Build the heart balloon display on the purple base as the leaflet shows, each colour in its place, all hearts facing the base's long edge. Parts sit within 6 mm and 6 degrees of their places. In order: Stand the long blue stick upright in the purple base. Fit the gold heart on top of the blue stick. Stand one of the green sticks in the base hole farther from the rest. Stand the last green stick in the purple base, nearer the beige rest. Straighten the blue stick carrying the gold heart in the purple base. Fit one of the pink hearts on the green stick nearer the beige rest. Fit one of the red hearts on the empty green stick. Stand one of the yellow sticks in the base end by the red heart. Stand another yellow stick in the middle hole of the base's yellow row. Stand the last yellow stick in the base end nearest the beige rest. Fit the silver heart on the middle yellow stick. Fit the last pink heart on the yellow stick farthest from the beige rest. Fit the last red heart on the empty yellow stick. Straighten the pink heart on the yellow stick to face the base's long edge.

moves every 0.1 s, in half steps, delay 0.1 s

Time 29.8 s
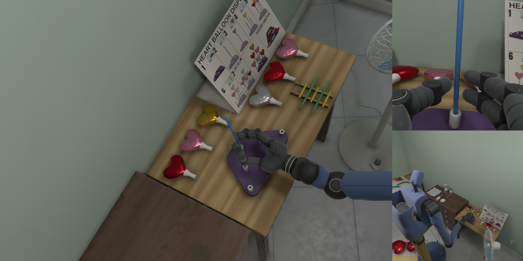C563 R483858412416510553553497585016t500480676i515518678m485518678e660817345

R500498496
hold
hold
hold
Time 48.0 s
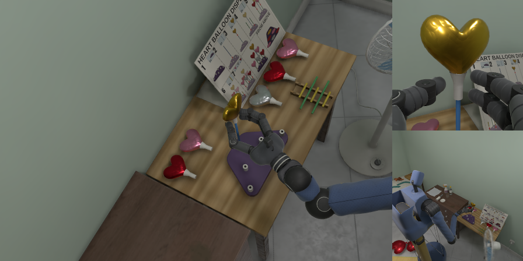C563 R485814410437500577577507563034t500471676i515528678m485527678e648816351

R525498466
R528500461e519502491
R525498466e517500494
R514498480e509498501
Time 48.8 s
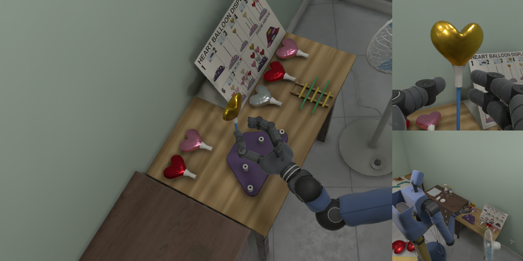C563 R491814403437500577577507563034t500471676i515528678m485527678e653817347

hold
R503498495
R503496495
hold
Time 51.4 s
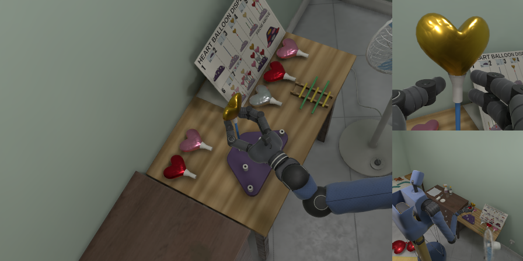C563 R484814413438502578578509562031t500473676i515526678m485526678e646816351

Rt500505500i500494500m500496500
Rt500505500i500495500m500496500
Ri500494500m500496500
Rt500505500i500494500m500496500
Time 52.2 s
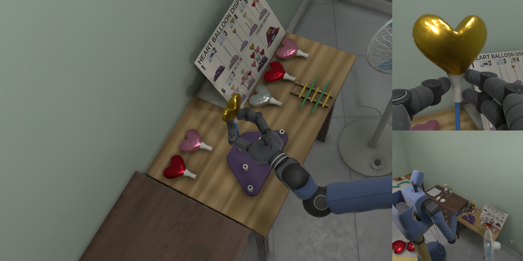C563 R484814413438502578578509562018t500478677i515519678m485517678e646816351

Rm500495500
Rt500501500m500501500
Rt500511496i500492497m500494497
Rt500519492i500487495m500489495
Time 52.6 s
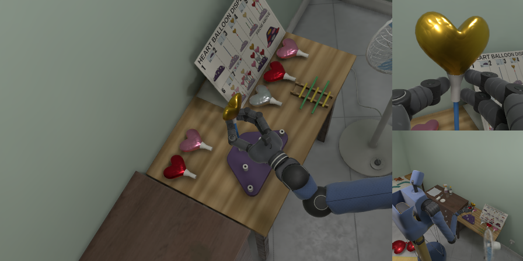C563 R484814413438502578578509562017t500478677i515519678m485515678e646816351

Rt500521491i500484494m500485494
Ri500484494m500485494
Rt500520491i500483493m500484493
hold
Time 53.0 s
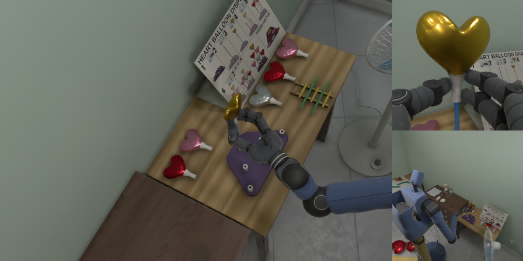C563 R484814413438502578578509562012t500481676i515518677m485514677e646816351

Ri500482493m500484493
Rt500521491
Rt500522490i500481493m500483493
R503498495505500496500
R504498493509500493500t500523489i500481492m500482492
R502500492i500480492
R501500494t500524489m500481492
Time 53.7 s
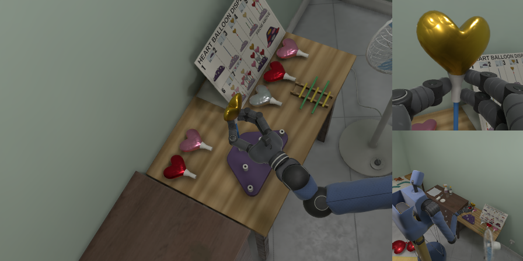C563 R484814412438501578578504562012t500481676i515518678m485513677e646816352

hold
Rt500525488i500479491m500481491
Rt500519492i500484494m500485494
Rt500507498i500494498m500495498
Rt500499500i500501500m500501500
Rt500498500i500502500m500502500
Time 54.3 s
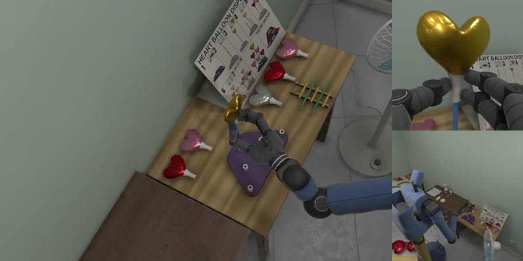C563 R484815412438501578578504562013t500480676i515518678m485514677e646816351

Rt500497500i500503500m500503500
Rt500496500i500504500m500504500
Rt500492500i500508500m500511500
Rt500494500i500506500
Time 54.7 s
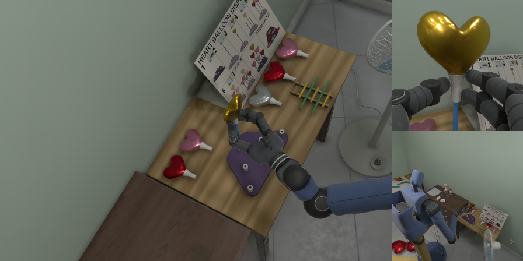C563 R484815412438501578578504562021t500476676i515522678m485518678e646816351

hold
Rm500504500
R500498496i500501500
R505498491
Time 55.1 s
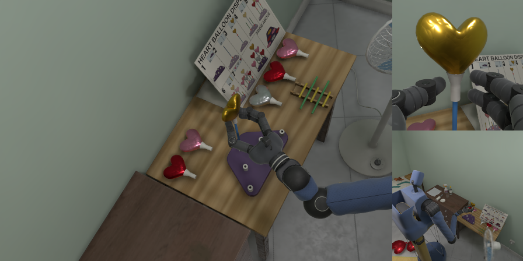C563 R484815412438501578578504562033t500471676i515527678m485527678e646816351

R510498483
R518498473
R525496466e521498500
R528496463e523498500
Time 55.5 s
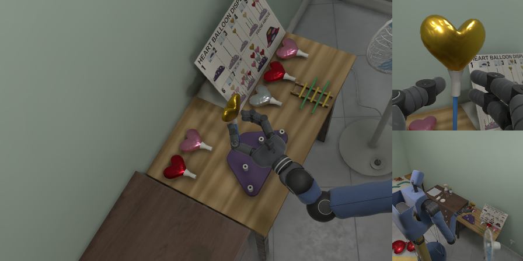C563 R488814408438501578578504562034t500471676i515528678m485527678e649816350

R526498464
R516498477
R504498489
hold
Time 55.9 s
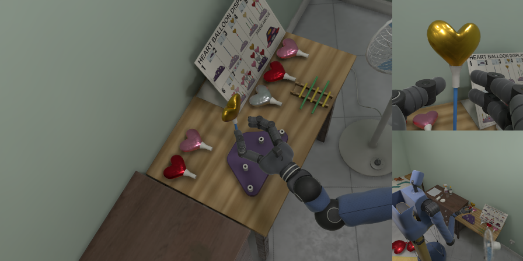C563 R491814403438501578578504562034t500471676i515528678m485527678e652817348

hold
R486498515500500496500
R472498532499498495500
R466498538
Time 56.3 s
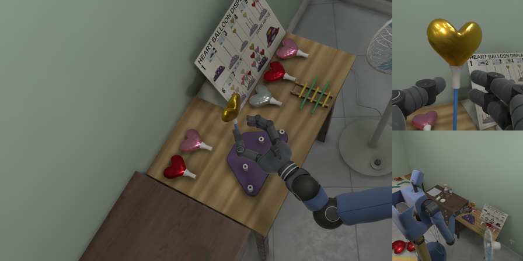C563 R488814407438502578578503562034t500471676i515528678m485527678e650816349

R472500532
R483498518501500498500e481492524
R490496508
hold
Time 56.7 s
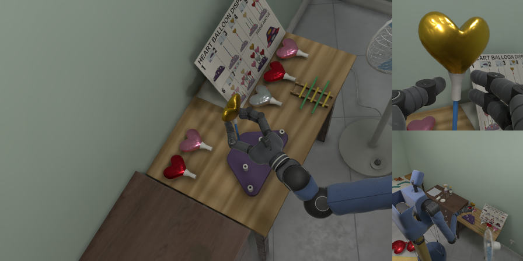C563 R484815412438503578578502562034t500471676i515528678m485527678e646815352

hold
hold
Rt500504500i500495500m500496500
hold
Rt500504500i500495500
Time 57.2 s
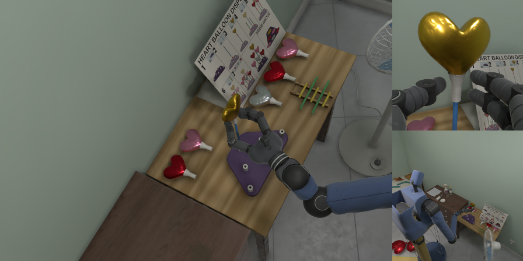C563 R484815412437503578578502563029t500474676i515525678m485525678e646815352

Rt500504500i500495500m500496500
Rt500504500i500495500m500496500
Rt500504500i500495500
Rt500504500i500495500m500496500
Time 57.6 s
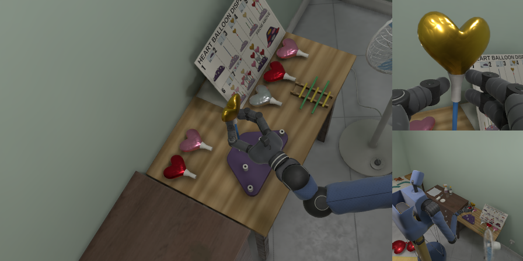C563 R484815412437503578578502563020t500478676i515519678m485521678e646815352

Rt500499500i500499500m500496500
Rt500499500
Rm500496500
Rm500496501
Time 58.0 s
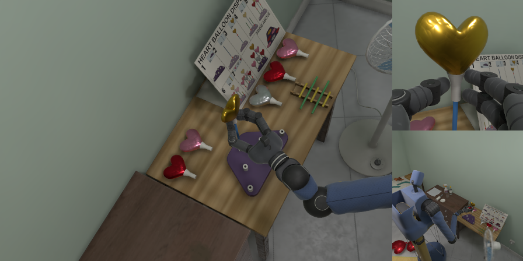C563 R484815412437503578578502563018t500477677i515519678m485517678e646815352

hold
Rm500496500
Rm500494500
Rm500494500
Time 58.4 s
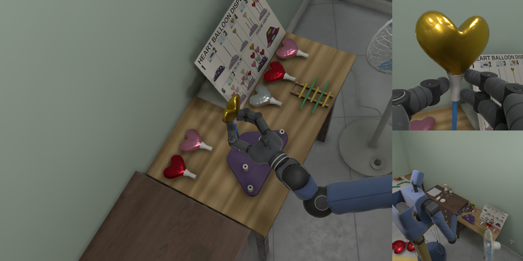C563 R484815412437503578578502563016t500477677i515519678m485513678e646815352

Rt500510497i500492497m500494497
Rt500518493i500487495m500489494
Rt500522491i500484494m500486493
Rm500485493
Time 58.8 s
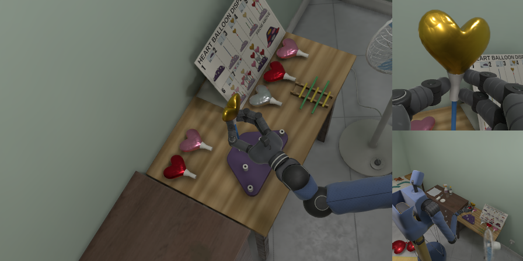C563 R484815412437503578578502563012t500480676i515517678m485511678e646815352

Rt500521491i500483494m500484493
hold
hold
R502500497502502501500
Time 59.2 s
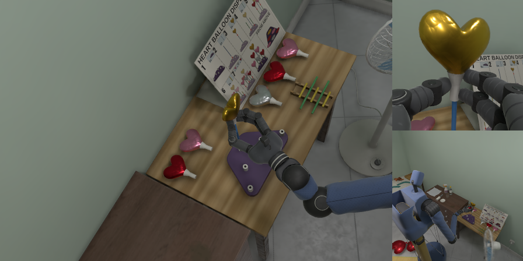C563 R484815412437503578578502563012t500480676i515517678m485511678e646815352

R506502494506504501500
R505502491509506501500
R504500493
Rt500523489i500481492m500483492
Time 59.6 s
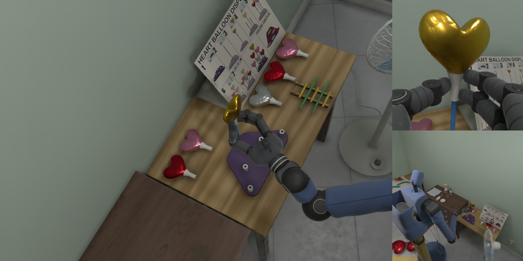C563 R484815411440499580580500560012t500480676i515517678m485511678e645816350

Rt500526488i500479491m500480491
hold
Rt500527487m500480490
R502498497
R503498495
hold
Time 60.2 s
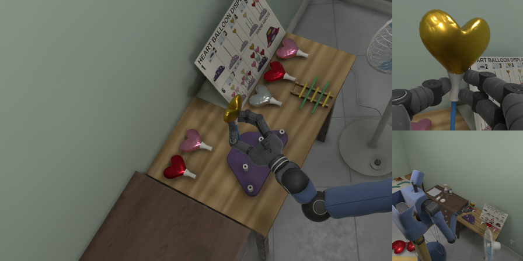C563 R485815411440499580580500560011t500480676i515517678m485511678e645816350

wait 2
Rt500514495i500489496m500490496
Rt500499500i500499500m500499500
Rt500499500i500501500m500501500
Rt500498500i500503500m500503500
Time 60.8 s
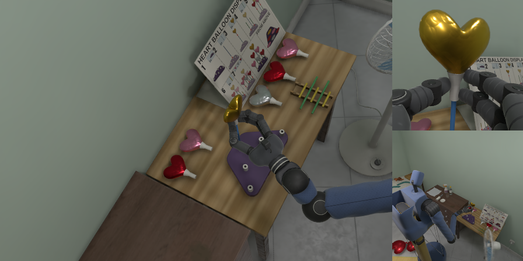C563 R485815411440499580580500560014t500478677i515517678m485512678e645816350

Rt500497500i500504500m500504500
Rt500492500i500509500m500513500
Rt500492500m500514500
Rt500496500m500511500
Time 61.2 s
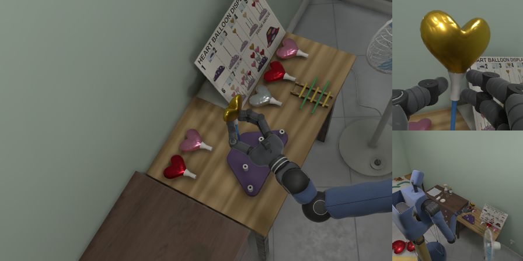C563 R485815411440499580580500560030t500471677i515525678m485522678e645816350

hold
Rt500501500
R503498495
R507500488
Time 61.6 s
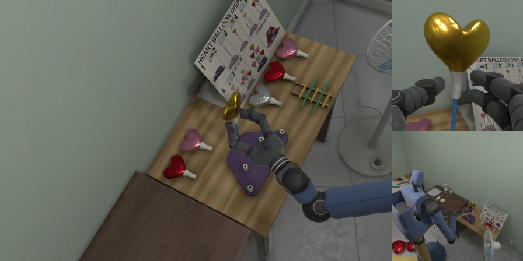C563 R485815411440499580580500560034t500471677i515527678m485527678e645816350

R515500479
R521498468
R524498463
R526498460e521500496
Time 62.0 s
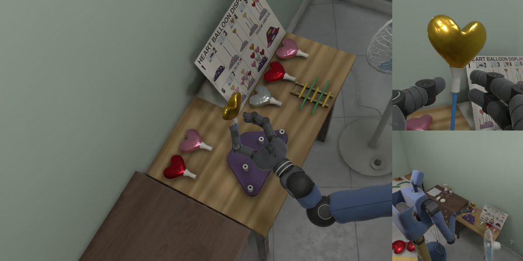C563 R489815406440500580580500560034t500471677i515527678m485527678e649817347

R521500468e518498501
Re509498505
R501498494
hold
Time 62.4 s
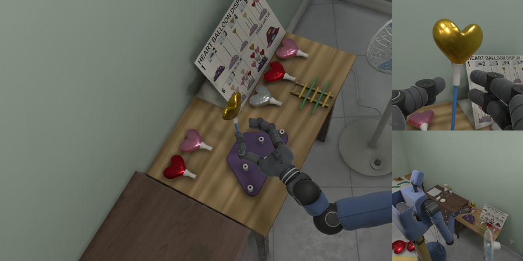C563 R492815402440499580580500560034t500471677i515527678m485527678e651817346

hold
R492498509
R485496521497502498500
R478494529495504497500
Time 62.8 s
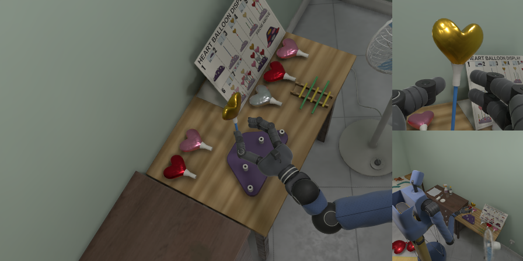C563 R490815405440500580580500560034t500471677i515527678m485527678e649817347

R477494528496504495500
R478496529
R478498529
R483498520e485492526
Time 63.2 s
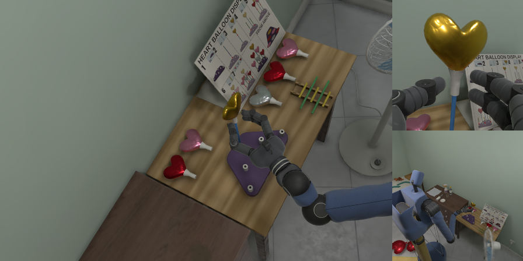C563 R485815411442503581581499558034t500471677i515527678m485527678e644817348

R492498509
R499500502
R499498497
hold
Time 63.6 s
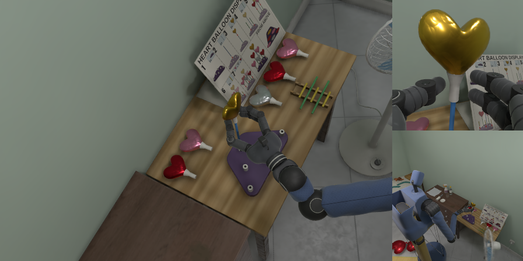C563 R484815413442503581581499558034t500471677i515527678m485527678e643817350

hold
Rt500504500i500495500m500496500
Rt500505500m500495500
Rt500505500i500495500m500495500
Rt500505500i500495500m500495500
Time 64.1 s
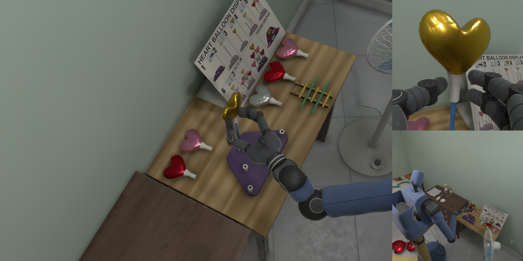C563 R484815413442503581581499558025t500475676i515523678m485523678e643817350

Rt500505500i500495500m500495500
Rt500505500i500495500m500495500
Rt500505500i500494500m500495500
Rt500499500i500499500m500495500
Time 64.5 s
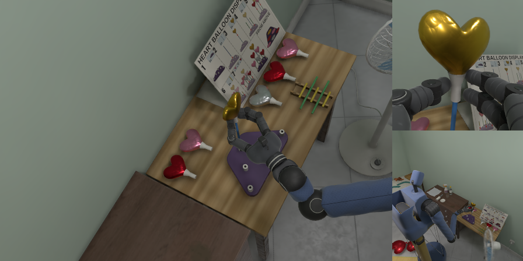C563 R484815413442503581581499558017t500479677i515520679m485518678e643817350

Rm500495500
Rm500495500
Rm500495500
Ri500500499m500498500
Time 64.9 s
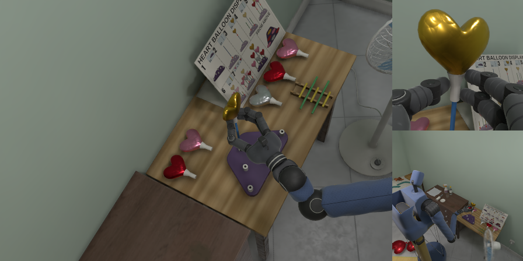C563 R484815413442503581581499558016t500477677i515519679m485513678e643817350

Rt500504499i500496499m500499499
hold
Ri500496499
Rt500504499m500498499
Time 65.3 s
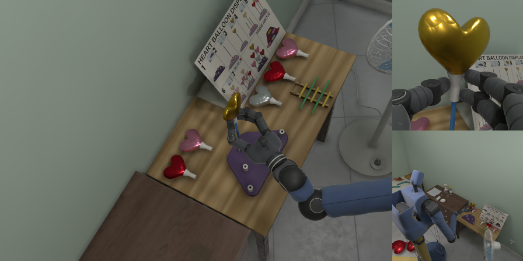C563 R484815413442503581581499558015t500478677i515518679m485513678e643817350

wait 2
R501498494502502501500
R502498489502504501500
R502498485503504502500
R503498488503504502500
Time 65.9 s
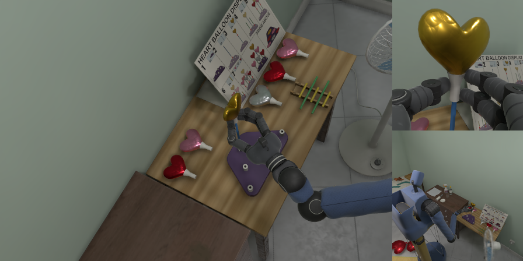C563 R484815412443502582582499557015t500479677i515518678m485513678e641817348

R502500492
hold
R500498496i500496499m500497499
hold
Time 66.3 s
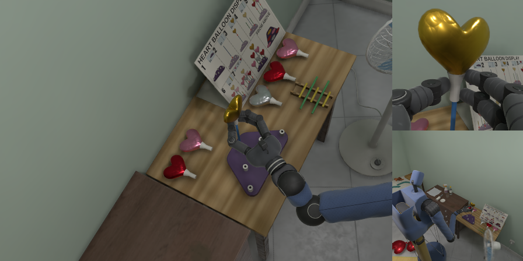C563 R485815411444501583583499556015t500479677i515518678m485513678e641818347

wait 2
Rt500502499i500498499m500499499
Rt500501500i500501500m500501500
Rt500498500i500502500m500502500
Rt500497500i500503500m500503500
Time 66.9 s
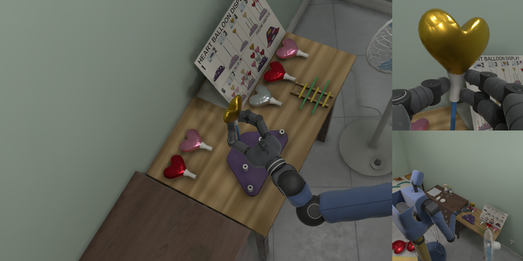C563 R484815411444501583583499556016t500478677i515519679m485514678e641818347

Rt500496500i500504500m500504500
Rt500492500i500507500m500512500
Rt500495500i500507500m500512500
hold
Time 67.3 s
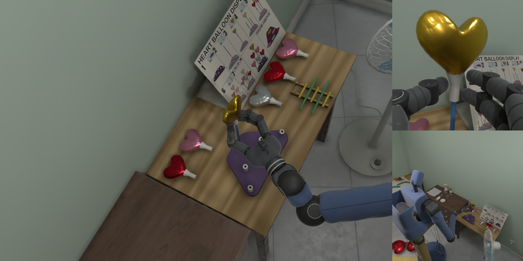C563 R484815411444501583583499556028t500472677i515524679m485521678e641818347

hold
hold
hold
hold
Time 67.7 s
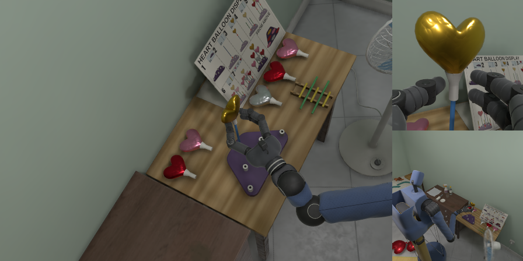C563 R484815411444501583583499556035t500471677i515528679m485527678e641818347

Ri500500499
hold
R498498499t500506499i500494499m500495500
R495498501t500506500i500495500
R492498502
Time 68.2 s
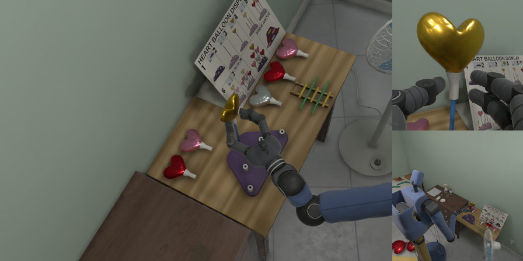C563 R484815411444501583583499556030t500473677i515526678m485526678e640818347

Rt500505500i500496500m500495500
Rt500505500i500496500m500495500
Rt500505500i500495500
Rt500505500i500496500m500495500
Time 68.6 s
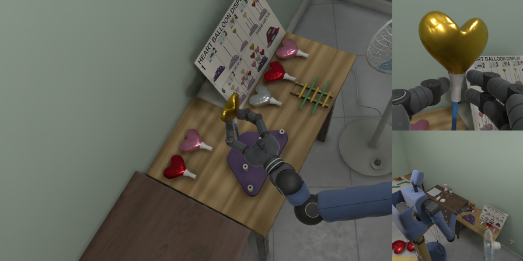C563 R483815412444501583583499556018t500479677i515521678m485520678e640818347

Rt500500499i500501500m500495500
Rt500499499m500495500
Rm500499500
Rt500505499i500496499
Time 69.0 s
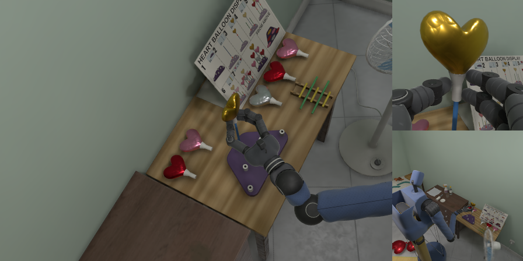C563 R483815412444501583583499556017t500479676i515521678m485515678e640818347

Rt500507499i500495499m500499499
hold
Rt500504499m500497499
hold
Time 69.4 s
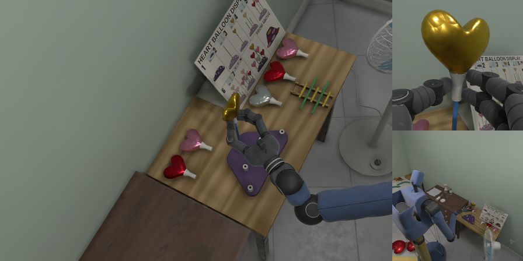C563 R483815412444501583583499556014t500482677i515521678m485516678e640818347

R503498495501502503500i500495499m500497499
R505498491502502504500
R505500487502502504500
R507500488503502502500
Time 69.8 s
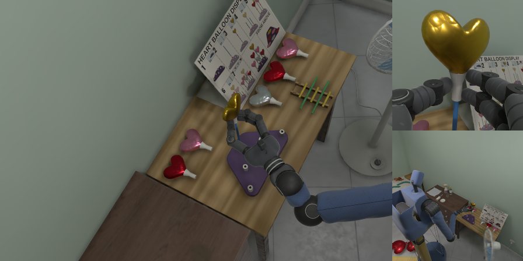C563 R484815411445499584584500555014t500482677i515520678m485516678e640818345

R508500486505502503500
R507498488504502505500
R504500489502502504500
R502498492
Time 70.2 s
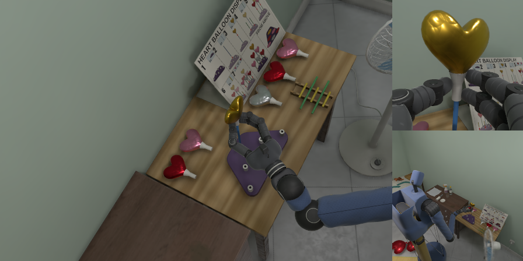C563 R485815409446496584584501554014t500481677i515520678m485516678e640819343

hold
R500498500
R497498501
R496498502
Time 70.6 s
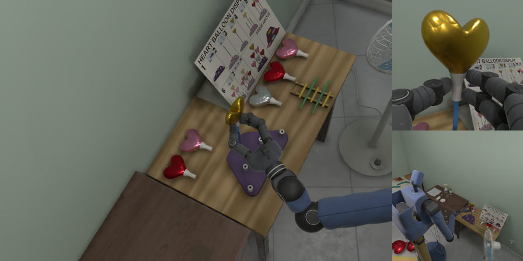C563 R485815409447496584584501554014t500481677i515520678m485516678e639819343

R497498501498500499500
R497498501
R497498501
R498498499
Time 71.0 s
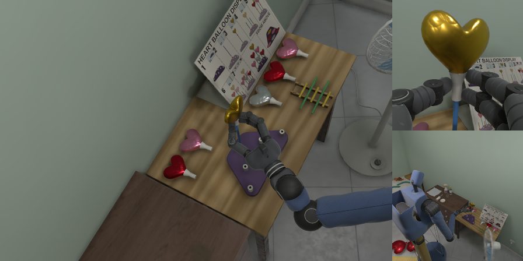C563 R484815410447497584585501553014t500481677i515520678m485516678e639819343

hold
hold
Rt500502499i500498499m500499499
Rt500501500i500499500m500499500
Rt500499500i500501500m500502500
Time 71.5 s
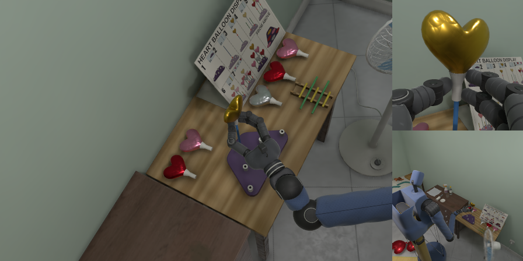C563 R484815410447497584584501553015t500481677i515521679m485516678e639819343

Rt500497500i500503500m500503500
Rt500496500i500504500m500504500
Rt500492500i500507500m500508500
Ri500504500m500508500
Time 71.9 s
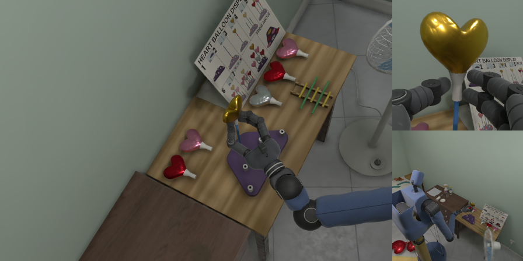C563 R484815410447497584584501553023t500477677i515525679m485520678e639819343

hold
hold
hold
hold
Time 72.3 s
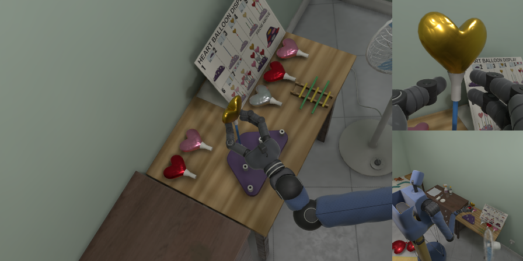C563 R484815410447497584584501553032t500472677i515527679m485526678e639819343

hold
hold
hold
hold
R503498490
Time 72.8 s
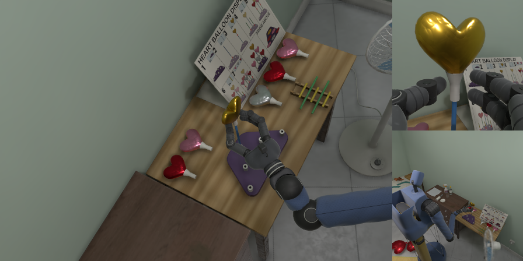C563 R484815410447497584584501553032t500472677i515527679m485526678e639819343

R510498483e505498507
R517500471
R521500464
R523500460
